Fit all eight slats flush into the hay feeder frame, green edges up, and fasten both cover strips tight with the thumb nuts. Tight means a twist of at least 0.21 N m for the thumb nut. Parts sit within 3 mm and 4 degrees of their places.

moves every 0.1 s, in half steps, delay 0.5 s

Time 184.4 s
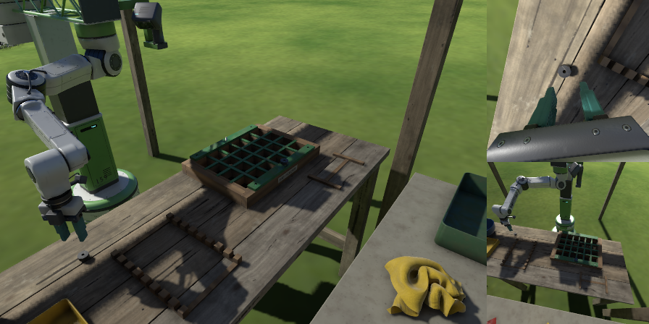C532 R377665414500600500600500496044e334579483

hold
hold
hold
R500516502
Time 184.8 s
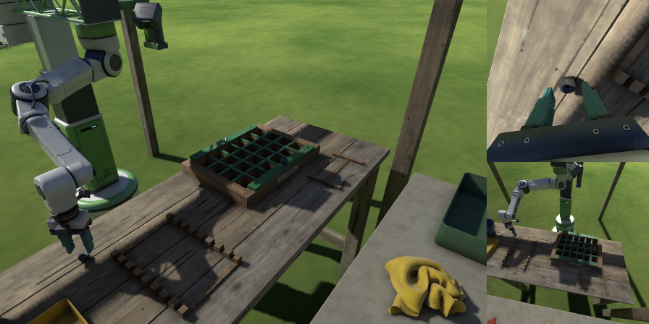C532 R377679415500600500600500501047e335587483

R500532502
R500538502
R500528500
R500518500
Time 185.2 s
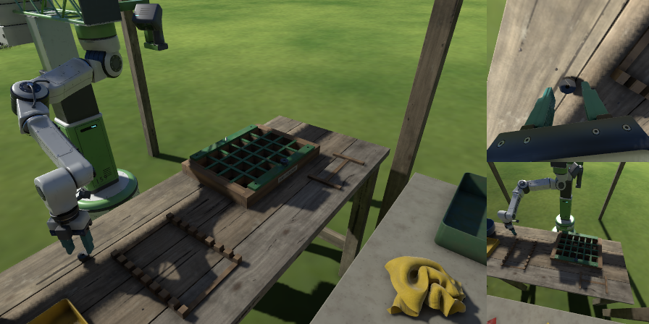C532 R377678415500600500600500501047e335587483

hold
hold
R498498500500500500460
R498498500500500500460
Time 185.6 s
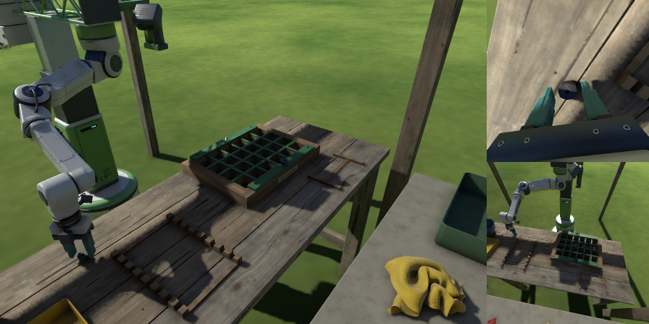C532 R377684415500600500600500501047e336590483

R500498500500500500460
hold
hold
R500500500500500500463
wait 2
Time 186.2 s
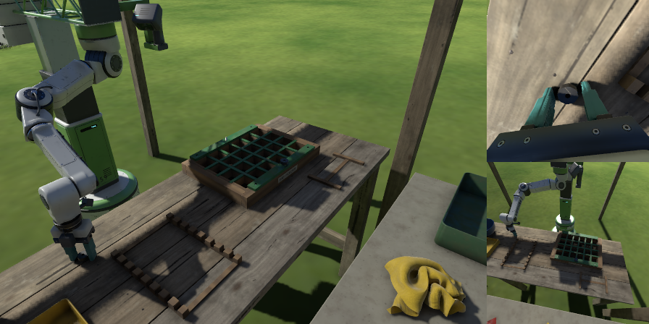C532 R377686415500600500600500501047e336592483

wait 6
R498502500
hold
hold
R498470502
R500434502e484452501
R502402502500494500500e478432501
R505394508500486500500e478430507
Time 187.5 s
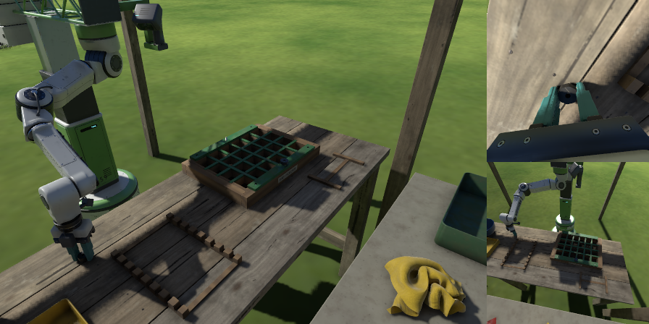C532 R377686415500600500600500501031e337592483

R518398529500474500500e473430510
R534414554502466500500e473436514
R549444577502462500500e477446515
R556470592502460500500e483456513
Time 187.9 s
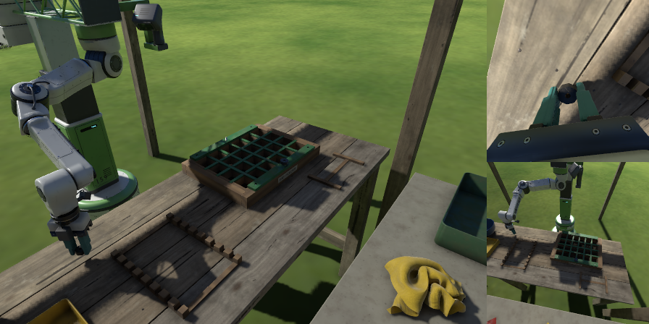C532 R377677416500600500600500502031e335588483

R562488598500460500500
R564496598500460498500
R564500598502462498500e506486500
R562500598502462500500e512484499
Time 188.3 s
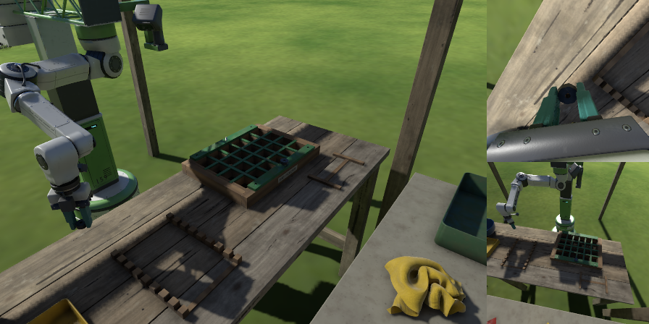C532 R382658423500600500598500521031e329573485

R564500598500460500500e520488495
R564500598500460500500e524490494
R564500598502462500500e533494490
R562500598502462500500e539498489
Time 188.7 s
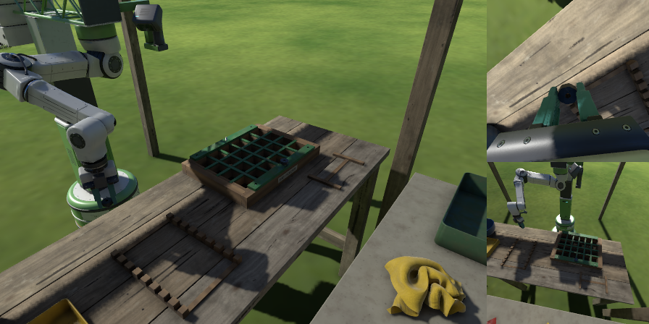C532 R394655443500600499588500548031e326566487

R562500598500462500500e547502487
R562500598500460500500e553500487
R562500598502460500500e561500488
R562498598502462500500e567504488
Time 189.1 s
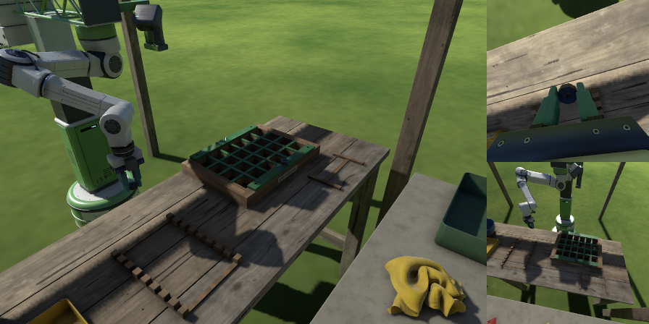C532 R408655464500600499571500571031e330563486

R564498598500462500500e573506489
R564500598500460498500e579508491
R564500598500460500500e585508494
R562500598500462500500e594510500
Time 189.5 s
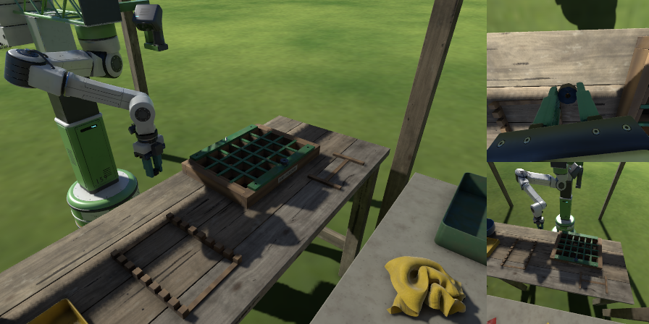C532 R421656484500600500548501588031e340563484

R562500598500462500500e600508507
R562500598502462500500
R562498598502460500500
R562498598500460500500e605512525
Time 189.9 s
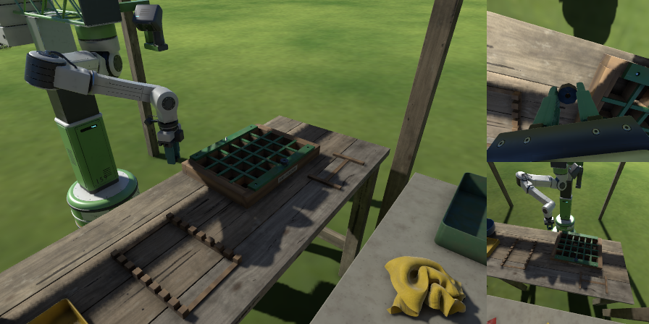C532 R435656507500600500518500598031e360565481

R562498596500462498500e604508533
R564500596500462498500e602508539
R562500598500462500500e603512547
R562500600500462500500e599512553
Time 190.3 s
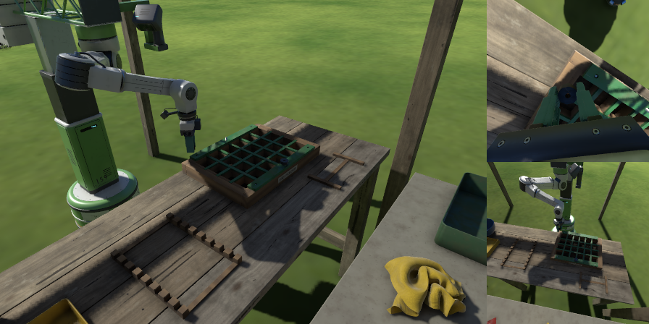C532 R447656525500600500494500600031e376566483

R562500598500460500500e594514558
R560502594500462500500e588516562
R551508578502468500500e571518555
R536514559502476498500e549520541
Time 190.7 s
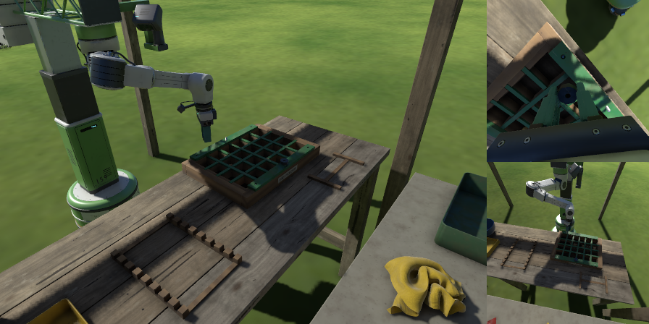C532 R462656548500600500463500593031e403569492

R520512529500486498500e525512522
R507504511
R500500500500500500500
R498498500
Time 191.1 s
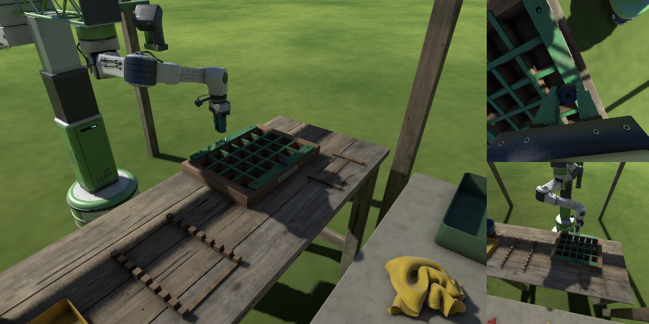C532 R473656566499600500442500581031e418571501

hold
hold
R500512502
R500524502
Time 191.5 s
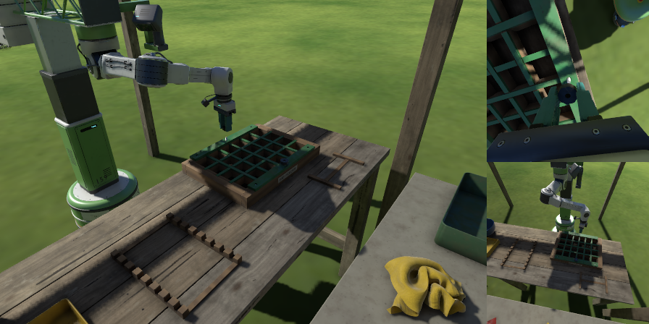C532 R476658571500600500435500576031e425574507

R500532502
R500532500
R500528500
R500520500
R500512500
R500512500
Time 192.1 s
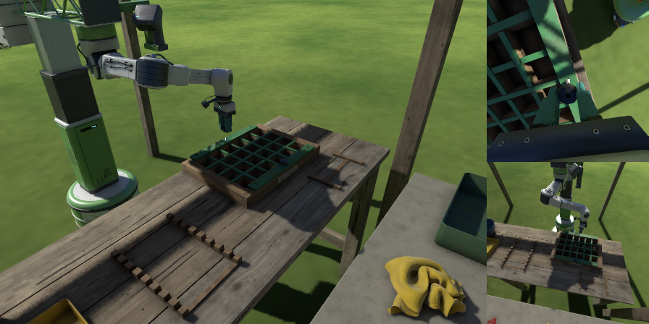C532 R476661571500600500435500576031e425576507

R498512500
R498510500500508500500e502504502
R500506500500542500500e502504502
R500502500500580500500
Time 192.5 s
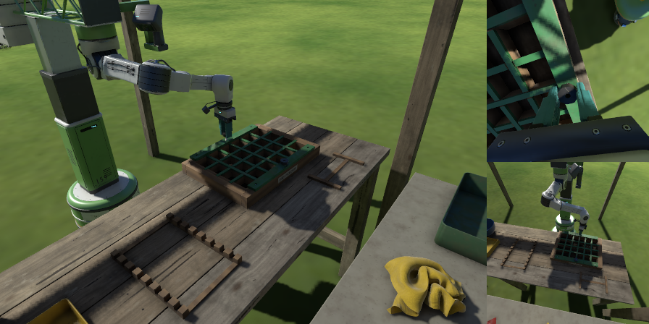C532 R476666572500600500435500576031e426580507

R500500500500602500500e498514496
R500500500500608500500
R500500500500608500500e498516498
R500500500500606500500
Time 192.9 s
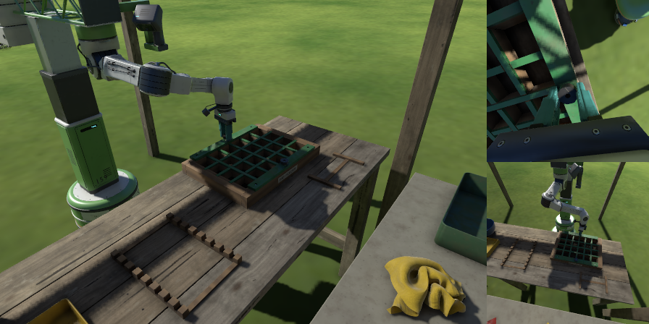C532 R476669572500600500436500577031e426581508

R500500500500606500500e496518498
R500500500500606500500
R500500500500606500500e496518498
R500500500500606500500
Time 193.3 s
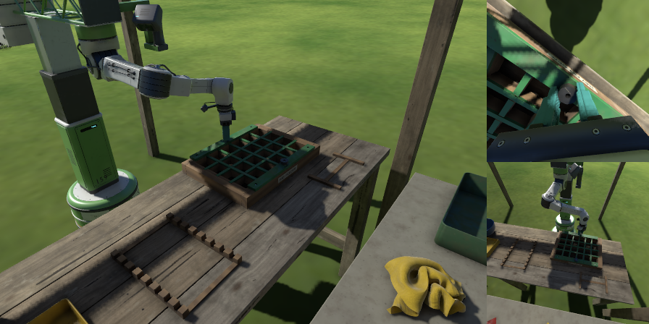C532 R476669572500600500496500600031e426584507

R500500500500608500500e496518498
R500502500500600500500
R500500500500564500500
R500500500500526500500
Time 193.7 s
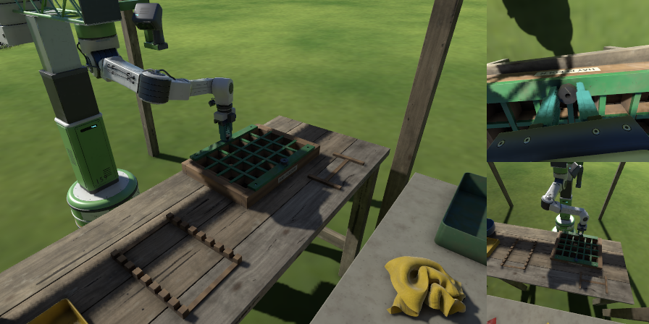C532 R476669572500600500566500575031e425588506

hold
hold
R500500500500502500510
R500500500500504500508
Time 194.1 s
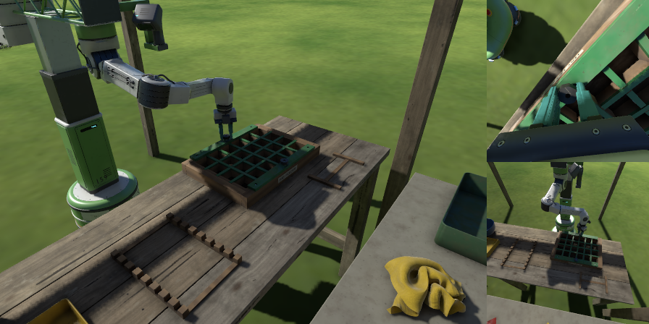C532 R476669572500600500600500510031e424592506

hold
R500500500500494500500e504492502
R500500500500456500500e506482502
R500500500500416500500
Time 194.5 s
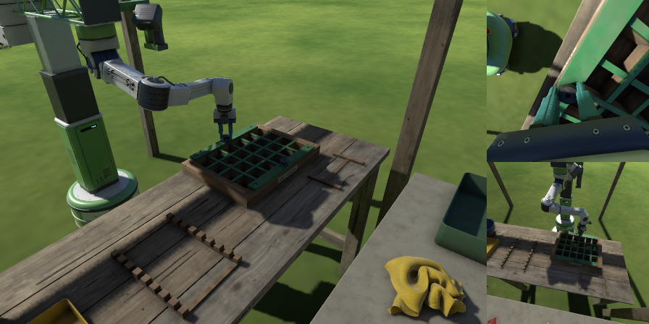C532 R476669572500600500600500498031e423593506

R498500500500394500500e504480502
R498498500500388500500
R500498500500388500500e506480504
R500500502500390500500
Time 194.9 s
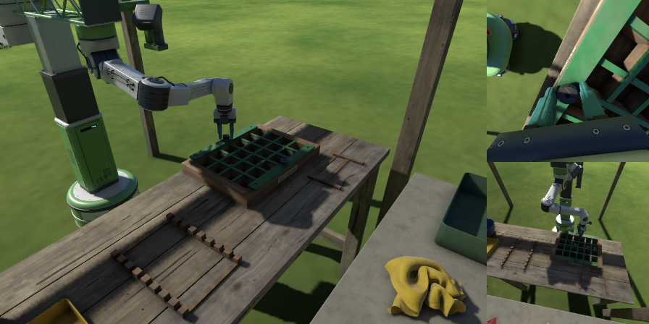C532 R476669572500600500600500498041e424592506

R500500500500390500500e508480507
R498500500500388500500
R500498500500388500500e506480502
R500498500500388500500
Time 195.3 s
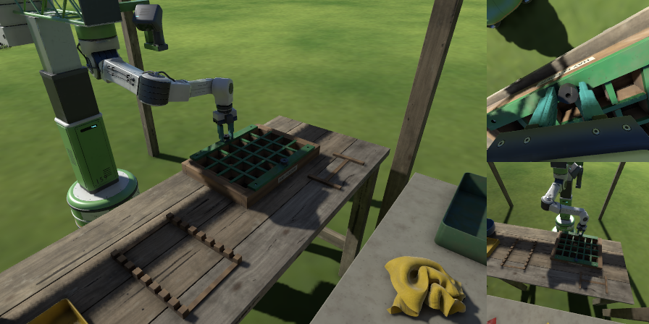C532 R476669571500600500579500562039e424588506

R500498502500390500500e506482506
R500500500500390500500
R500500500500388500500e504482504
R500500500500388500500
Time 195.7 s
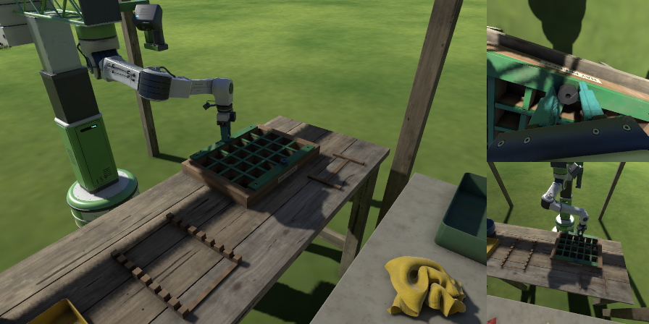C532 R476669571500600500501500600039e426584507

R500498500500390500500e502484502
R498498500500390500500
R500500500500388500500e505484508
R500500500500388500500
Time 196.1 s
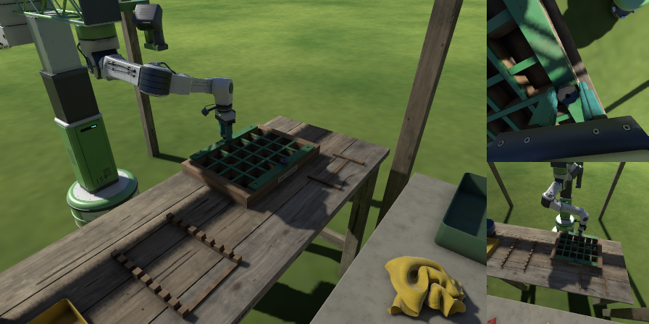C532 R476669572500600500437500577039e426581508

R500498500500388500500e504484506
R500496500500390500500
R500500502500390500500
R498502500500390500500e502490502
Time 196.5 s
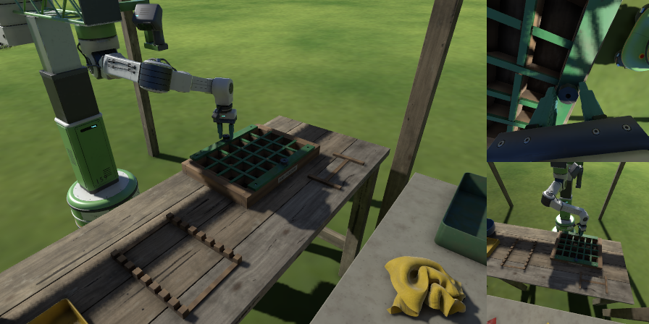C532 R476669571500600500400500509039e427578508

R498500500500388500500
R500498500500388500500e504484506
R500500500500388500500
R500498500500390500500e504490506
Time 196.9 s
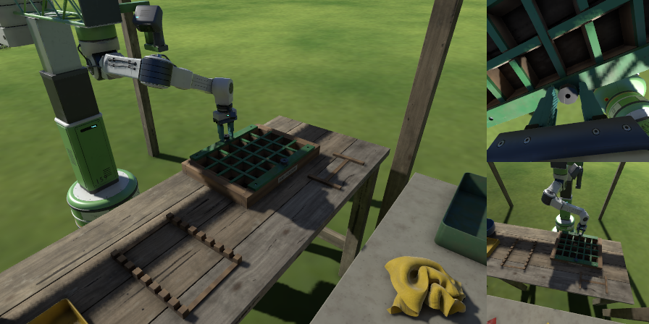C532 R476669572500600500425500434039e428575510

R500500500500390500500
R500500500500396500461e504490506
R500500500500430500500
R500498500500470500500
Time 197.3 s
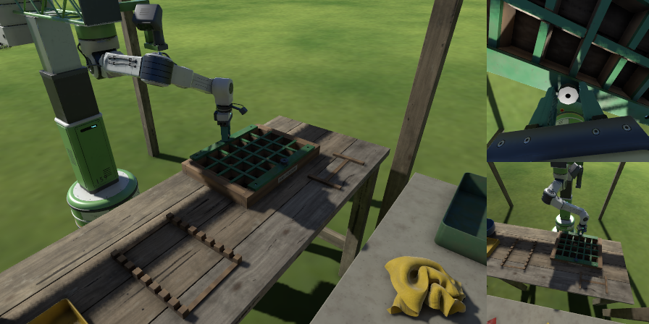C532 R476669571500600500504500400039e428573511

R500498500500492500500
R500498500500506500500
R500498500500544500500
R500498500500586500500e498508496
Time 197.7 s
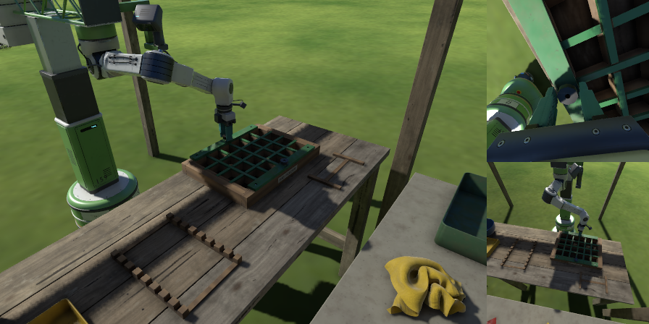C532 R476670571500600500566500425039e429572511

R500498500500608500500
R500498500500612500500e498508496
R500498500500612500500
R500498500500610500500e498504498
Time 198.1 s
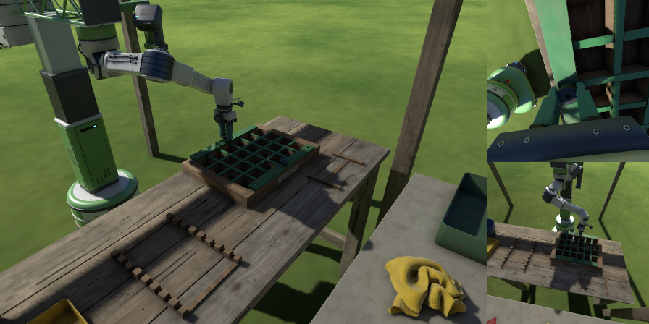C532 R476669572500600500575500434031e429571512

R500498500500610498500
R500498500500612498500e496506496
R500498500500612500500
R500498500500612500500e496510494
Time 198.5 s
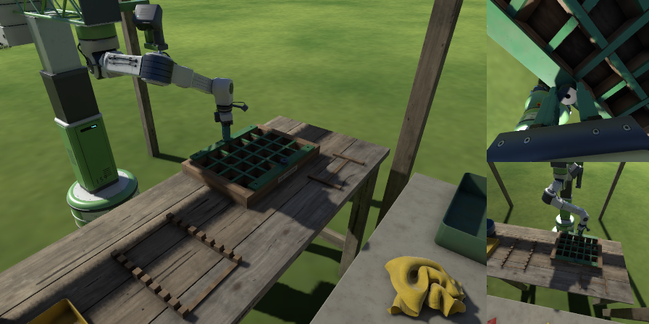C532 R476670572500600500506500400031e428574510

R500498500500612500500
R500498500500612500500e500510500
R500498500500612500500
R500498500500610500500e498510498
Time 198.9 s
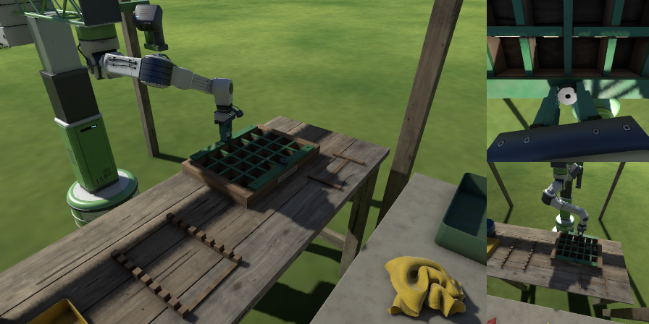C532 R476670572500600500440500420031e428575510

R500498500500610500500
R500498500500612500500e498510498
R500498500500612500500
R500498500500612500500
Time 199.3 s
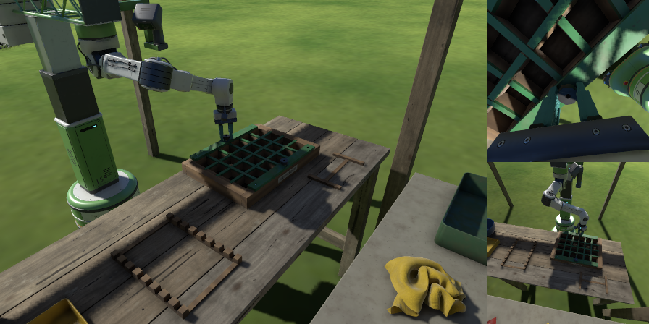C532 R476670572500600500401500487031e427578509

R500498500500612500500e496514496
R500498500500612500500
R500498500498612500500e500514500
R500498500500612500500
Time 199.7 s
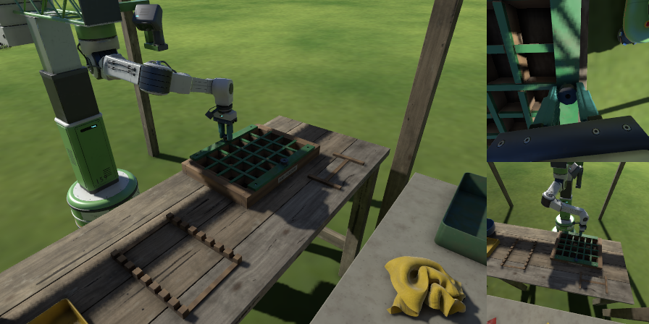C532 R476670572500600500422500562031e426580508

R500500500500610500500e496518498
R500500500500610500500
R500500500500612500500e496516498
R500500500500612500500
